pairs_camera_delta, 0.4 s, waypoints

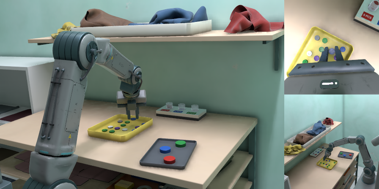R -37 86 1353, 4 73 69, 100 -6 1, 22. Base. Camera 451, -6 -97 -24

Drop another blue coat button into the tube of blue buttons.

position x=+139 y=-59 z=+69 rotation rx=+1.3 ry=+20.8 rz=+5.1 grip=-2 | base forward=+0 left=+0 turn_left=+0.0
